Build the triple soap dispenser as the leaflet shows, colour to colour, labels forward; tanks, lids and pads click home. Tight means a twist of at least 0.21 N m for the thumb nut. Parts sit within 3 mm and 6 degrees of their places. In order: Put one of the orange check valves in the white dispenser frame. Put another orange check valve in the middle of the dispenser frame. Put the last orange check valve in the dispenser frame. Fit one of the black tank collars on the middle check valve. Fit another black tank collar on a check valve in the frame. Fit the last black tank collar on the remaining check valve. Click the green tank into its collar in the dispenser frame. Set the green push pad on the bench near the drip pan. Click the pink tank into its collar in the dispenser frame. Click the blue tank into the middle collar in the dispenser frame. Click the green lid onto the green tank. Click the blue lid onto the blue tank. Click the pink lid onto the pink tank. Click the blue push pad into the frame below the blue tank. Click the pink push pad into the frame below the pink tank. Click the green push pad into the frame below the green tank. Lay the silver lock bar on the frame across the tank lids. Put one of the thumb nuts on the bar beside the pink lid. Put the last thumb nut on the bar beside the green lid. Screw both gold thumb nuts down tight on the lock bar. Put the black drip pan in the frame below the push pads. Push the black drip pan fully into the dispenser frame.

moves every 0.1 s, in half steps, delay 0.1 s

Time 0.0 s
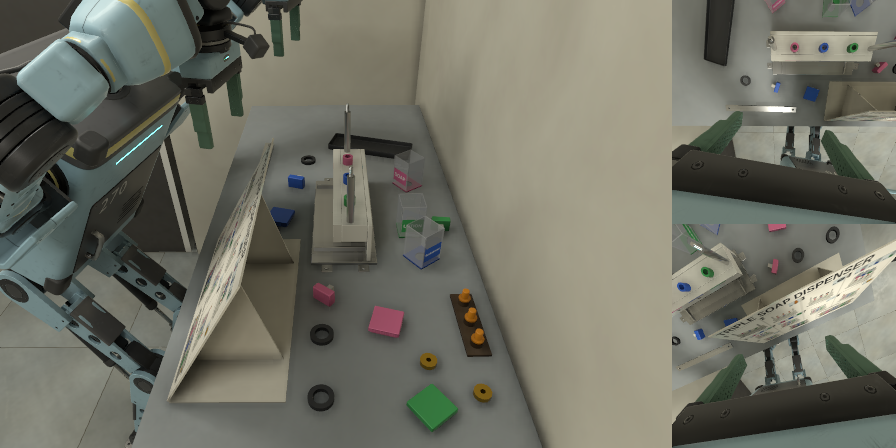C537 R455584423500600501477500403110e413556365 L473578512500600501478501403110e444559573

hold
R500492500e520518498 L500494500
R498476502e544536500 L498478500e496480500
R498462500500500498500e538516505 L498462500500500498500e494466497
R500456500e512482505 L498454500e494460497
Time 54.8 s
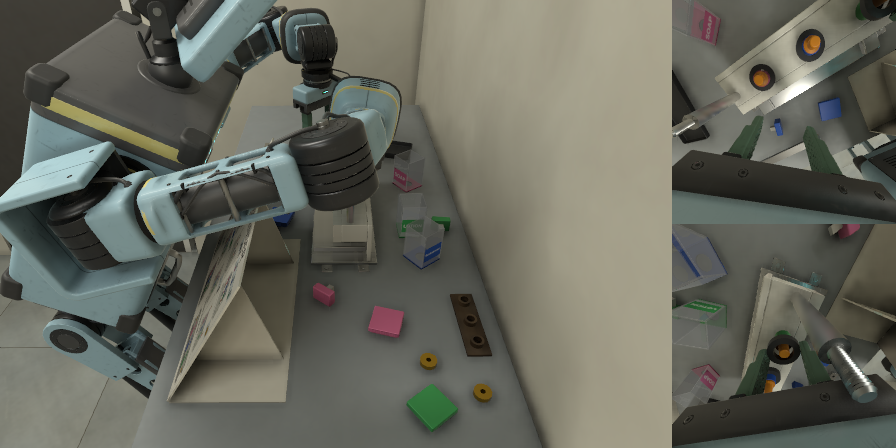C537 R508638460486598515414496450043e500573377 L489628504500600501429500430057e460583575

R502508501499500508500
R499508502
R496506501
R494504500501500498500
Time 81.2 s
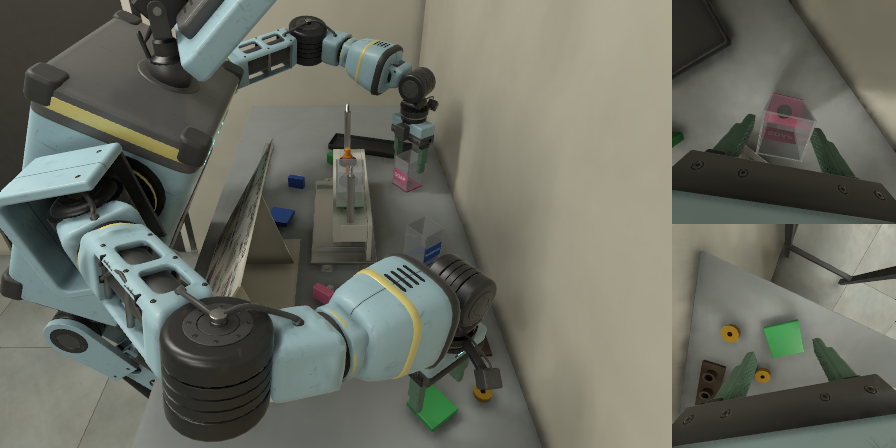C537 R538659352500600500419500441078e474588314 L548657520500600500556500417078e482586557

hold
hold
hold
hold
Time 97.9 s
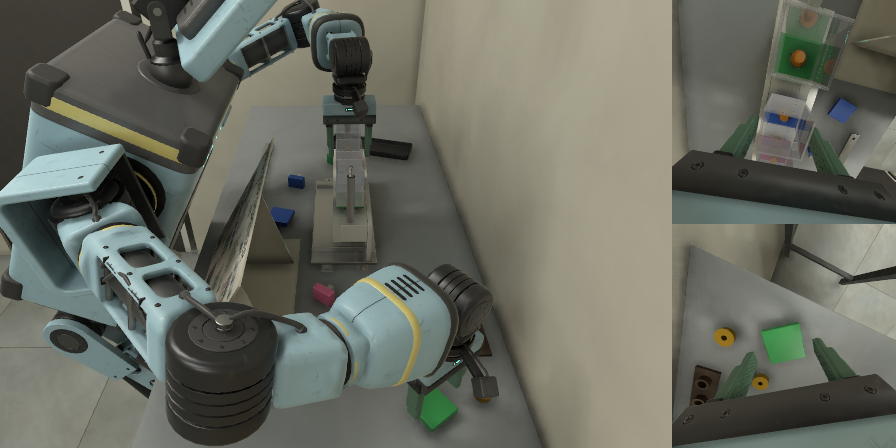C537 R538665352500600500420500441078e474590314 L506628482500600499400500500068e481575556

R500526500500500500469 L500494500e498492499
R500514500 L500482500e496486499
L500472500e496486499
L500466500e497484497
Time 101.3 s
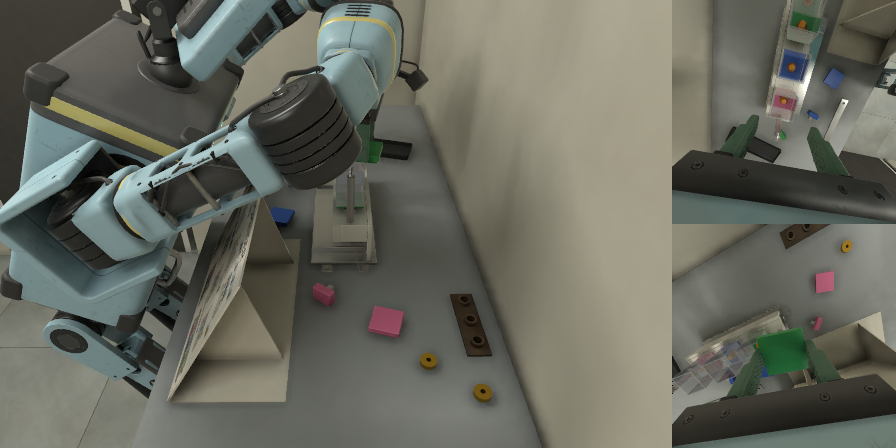C537 R513601441500600500482500402057e492556365 L507595502500600500400500500068e468565564

R475526591500480500500
R482554568503482499500e509520556
R489572541503484499500e512528529
R495564515502488501500e513528513
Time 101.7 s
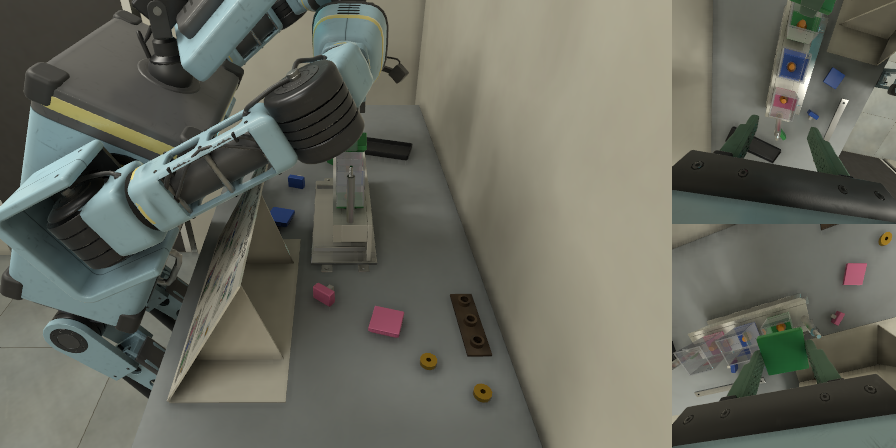C537 R508609458500600500496500400057e494558382 L507595502500600500400500500068e468566564

R499544504500492500500
R500522500
hold
hold
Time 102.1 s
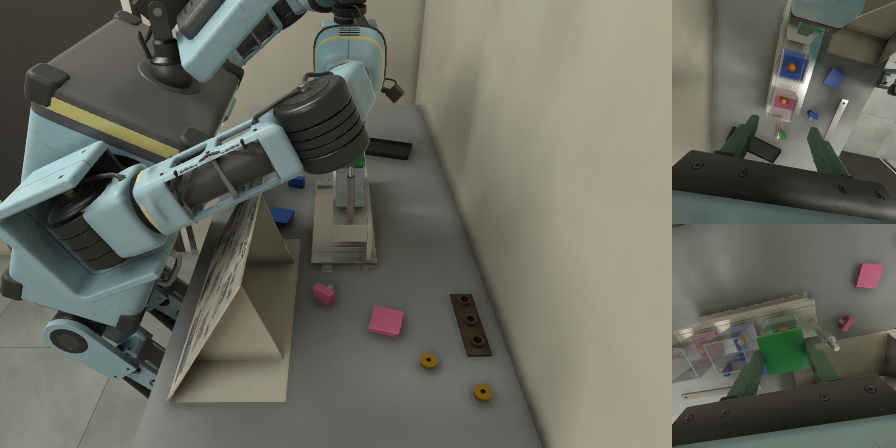C537 R508617460500600500501500400057e496563384 L507595502500600500400500500068e468566564

hold
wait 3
R500502500503500497500
R500502500508500494500
R500502500508500494500
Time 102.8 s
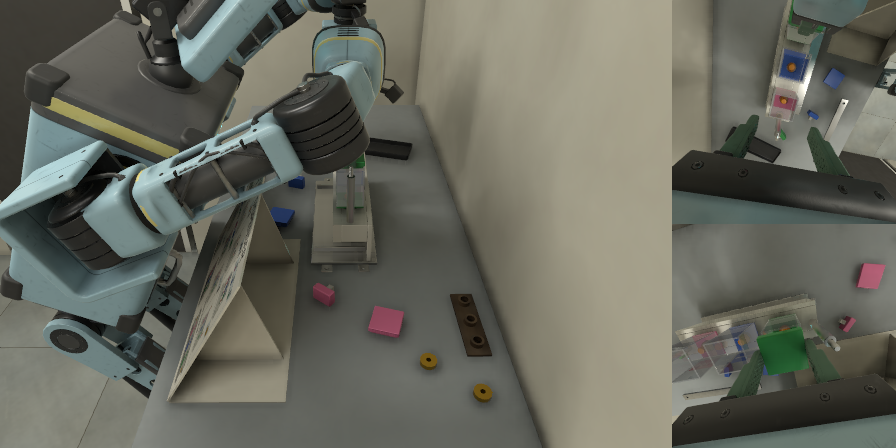C537 R508617460502600502501501400057e496562383 L507595502500600500400500500068e468566564

R502504501506500494500
R502506501
R500508500
R497506497
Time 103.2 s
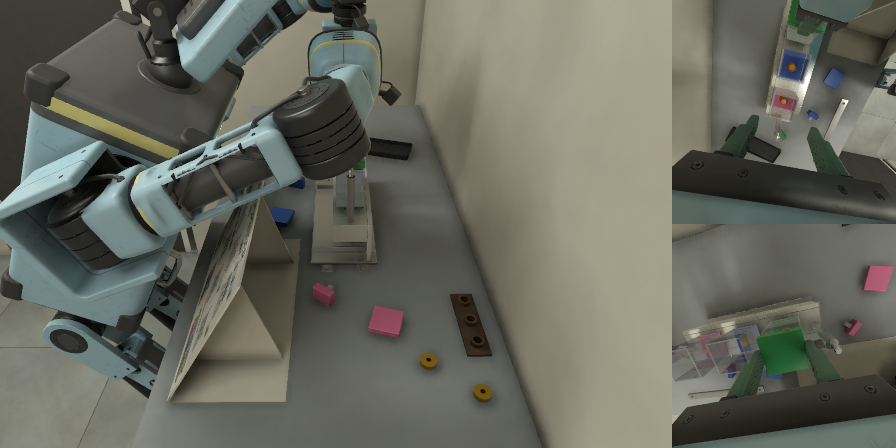C537 R508618460506600505501505400057e496562380 L507595502500600500400500500068e468566564

R496502494
R497502497497500501500
R498506499496500505500
R499508502493500508500
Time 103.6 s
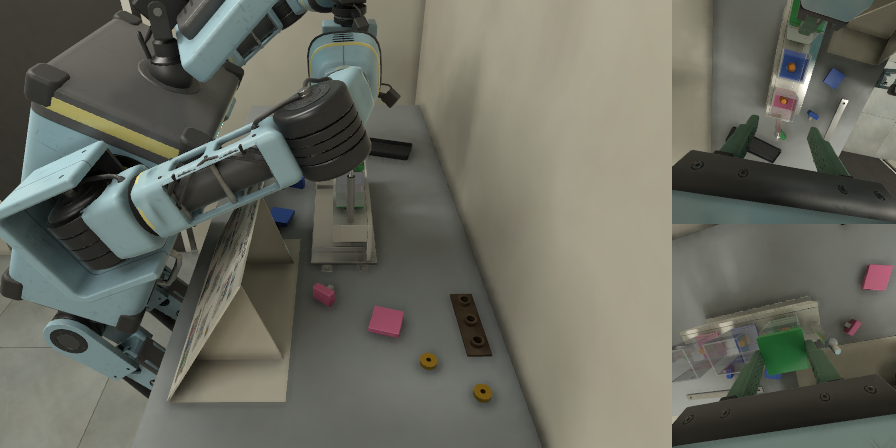C537 R508619459505600505501505400057e496563380 L507595502500600500400500500068e468566564

R501508503491500508500
R499504502494500506500
hold
R500502500
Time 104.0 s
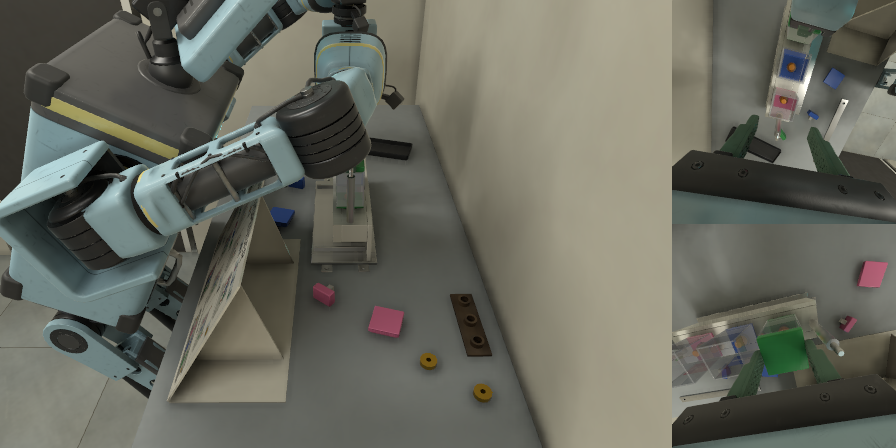C537 R508620459500600500501500400057e497564383 L507595502500600500400500500068e468566564

hold
R500504500
R500512500
R500522500
R500532500500500500500
R500538500
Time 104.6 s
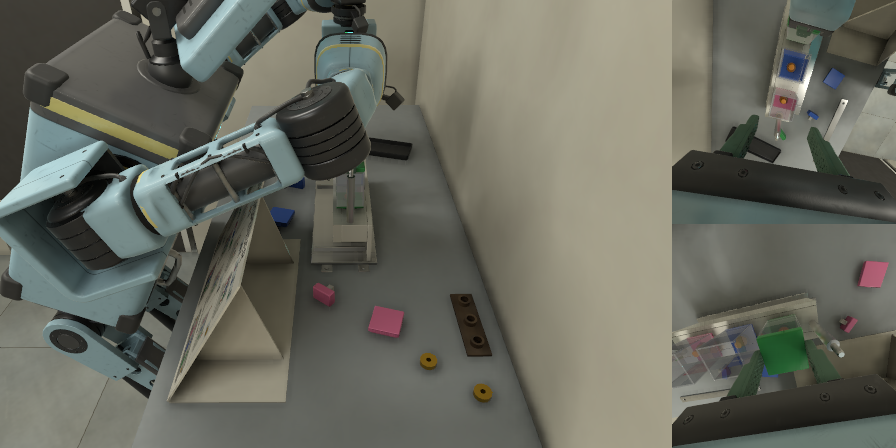C537 R508620459500600500501500400057e497564383 L506595502500600500400500500068e468566564

R500540500
R500538500
R498528499
R498518499
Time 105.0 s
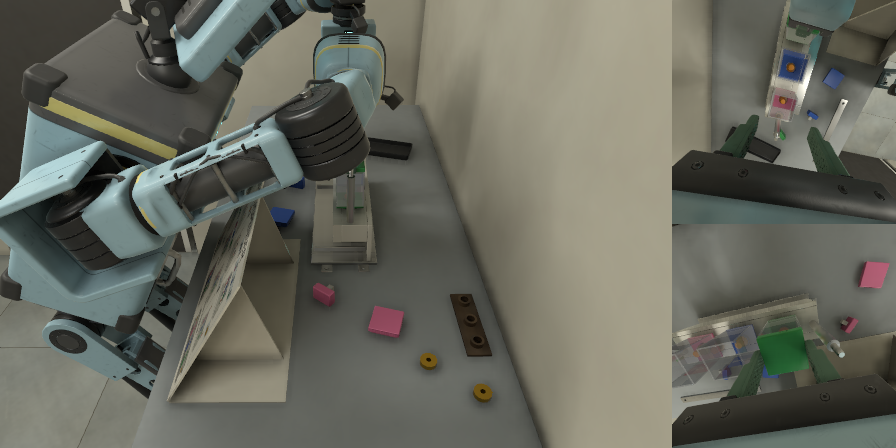C537 R508620459501600501501501400057e497565383 L506595502500600500400500500068e468566564

R498508499
R498498499
hold
R498496499
hold
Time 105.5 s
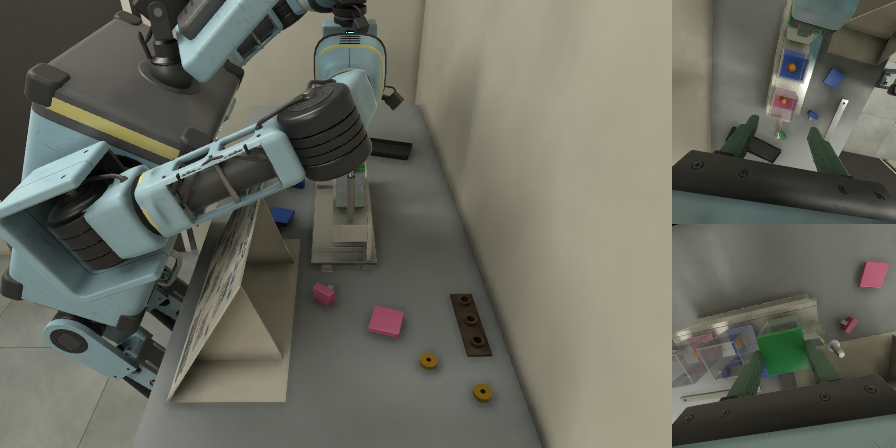C537 R508620459501600501501501400057e497565383 L507595502500600500400500500068e468566564

hold
R500498500499500502512
R500500500
hold
hold
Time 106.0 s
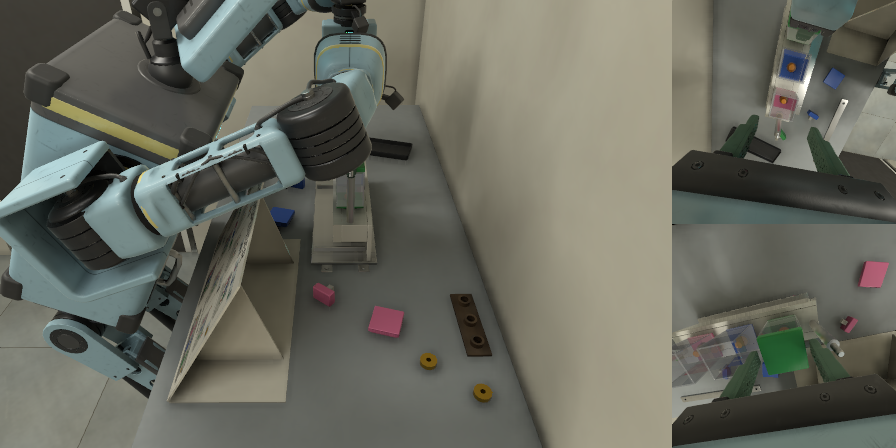C537 R508620459500600501501501400069e497565383 L507595502500600500400500500068e468566564

R500500500
R500494500
R500480500
R500462500
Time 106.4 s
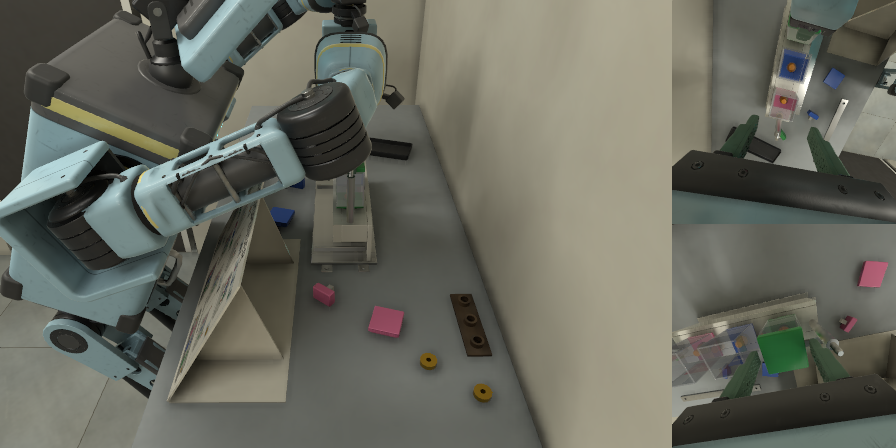C537 R508619459500600500501500400069e497565383 L507595502500600500400500500068e468566564

R500438500e484466503
R500420500
R500412500
R500416500
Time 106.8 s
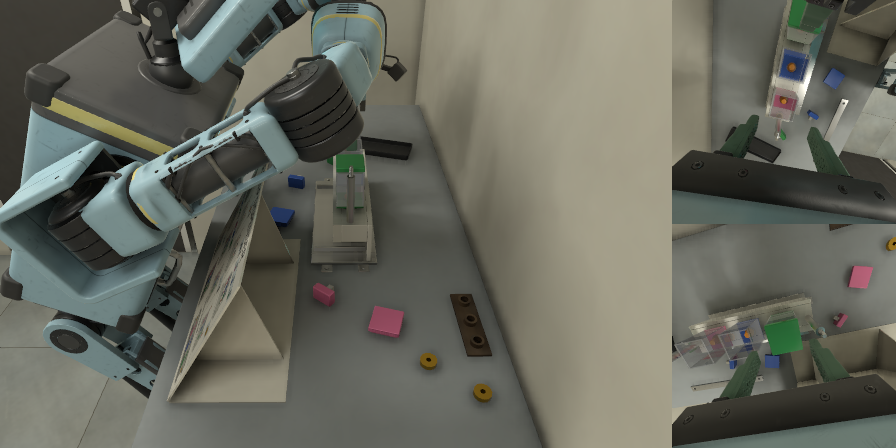C537 R508604459500600501501501400069e494558384 L507595502500600500400500500068e468566564

R500434500
R500456500
R500480500
hold
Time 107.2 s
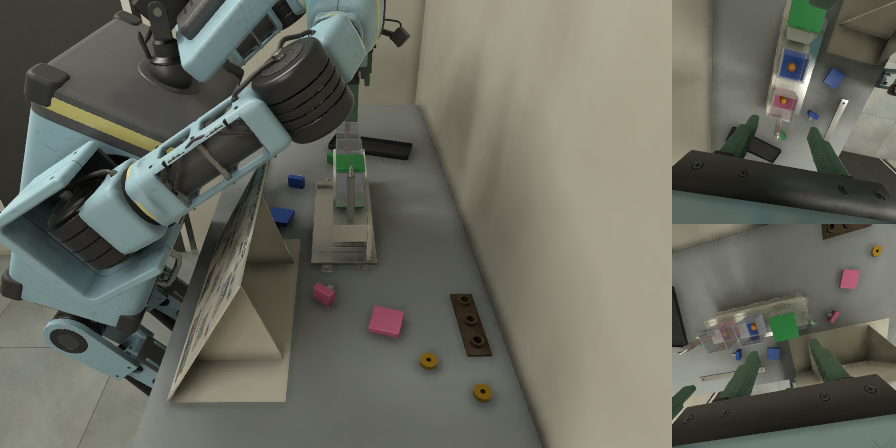C537 R508591459500600501501501400069e491553386 L507595502500600500400500500068e468566564

hold
B499500500
B493496500
B482488500
B471480500
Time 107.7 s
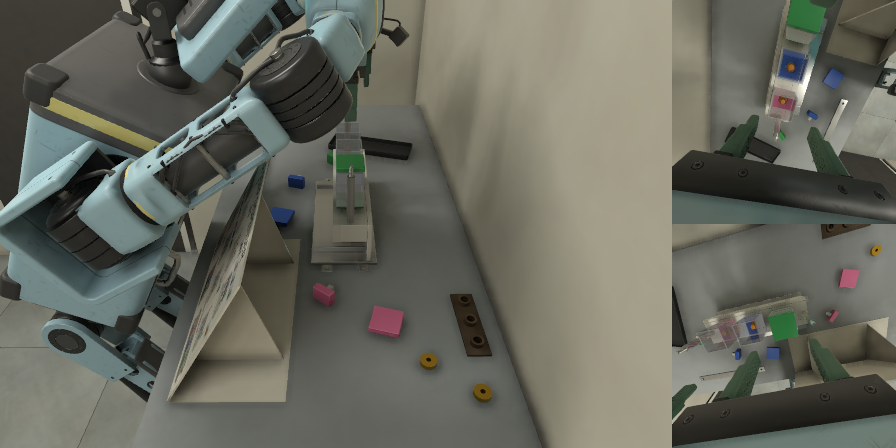C537 R507592459500600500501500400069e489552385 L506596501500600499400500500068e467566563

B462474500
B457471500
B457471500
B462474500
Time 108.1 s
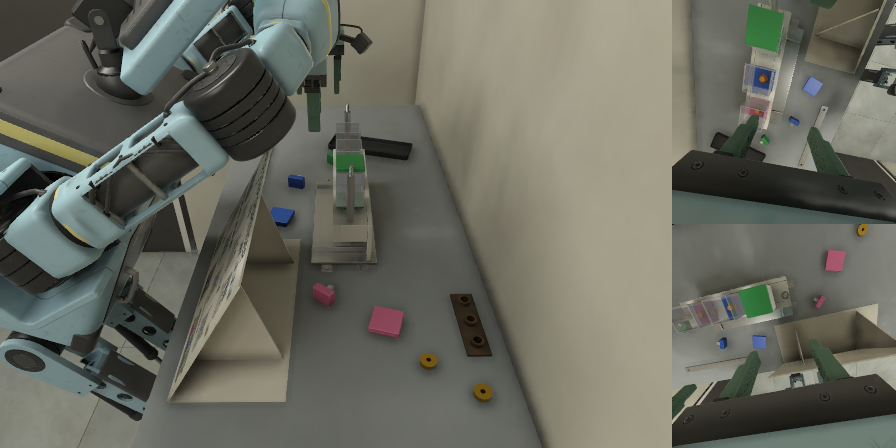C537 R489591446500600501501501400069e474552375 L487595489500600500400500500068e451566553

B470479500
B481487500
hold
L506504506499500502500
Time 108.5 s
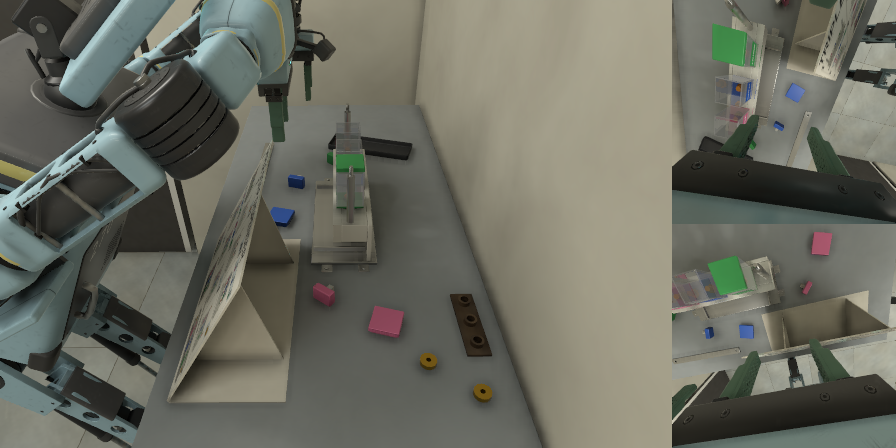C537 R476591438500600501501501400069e460552365 L475595480501600500400501500068e437566543

hold
hold
hold
hold
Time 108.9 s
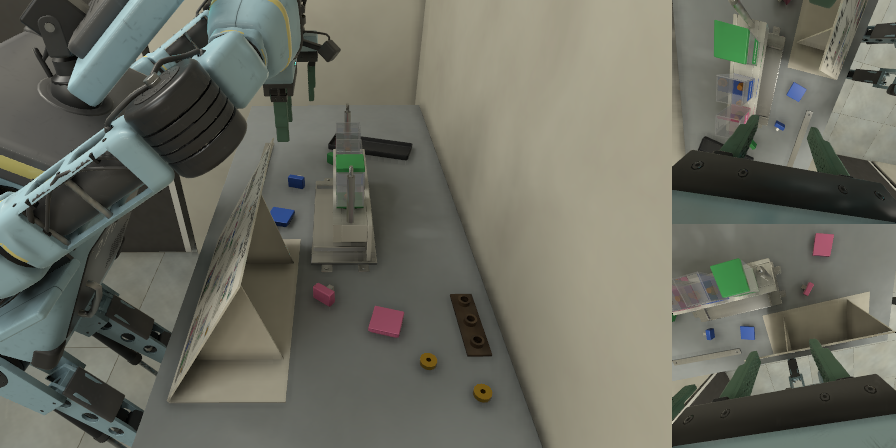C537 R478591439500600500501500400069e460552366 L477595482500600500400500500068e438566544

hold
hold
hold
hold
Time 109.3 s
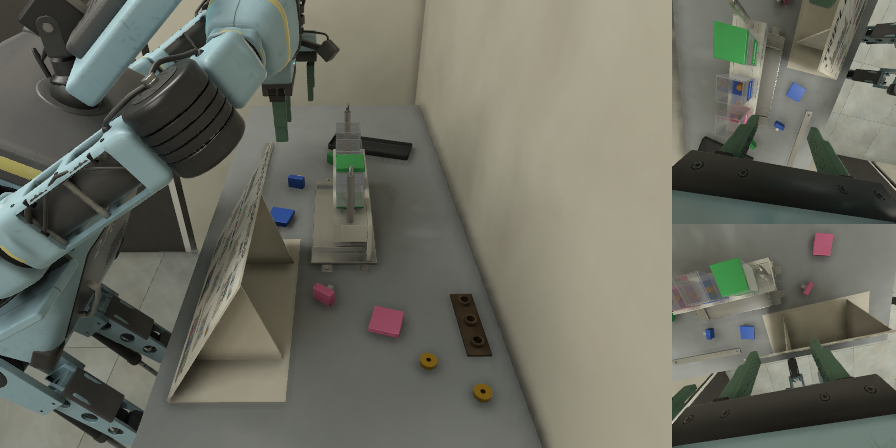C537 R478591439500600500501500400069e460552365 L476595482500600500400500500068e437566544

R497494495497510503500 L492518499500502500500
R497488489493522508500 L485540499500506500500
R497490476489536513500 L483564501500510500500
R495498463488546517471 L481584500500512500510
